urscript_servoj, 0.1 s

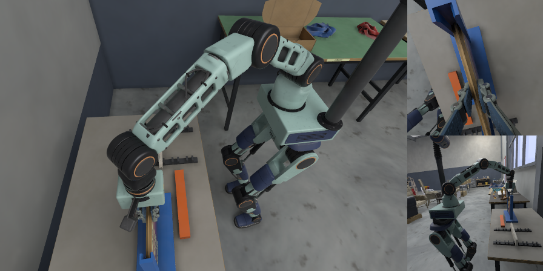R joints -29 56 10 56 -8 68 130, 576 360 218, 0 0 -100, 100 -4 0, 13. Torso joints 367. Base. Camera 519 610 838, -17 -63 -76, -98 18 7
servoj([-0.5044, 0.9762, 0.1663, 0.9852, -0.1470, 1.1885, 2.2607])
rq_move(231)
set_torso([0.367])
set_base([0.000, 0.000, 0.0000])

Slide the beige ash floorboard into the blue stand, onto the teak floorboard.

servoj([-0.5046, 0.9778, 0.1660, 0.9873, -0.1471, 1.1848, 2.2610])
rq_move(199)
set_base([0.000, 0.000, -0.0001])
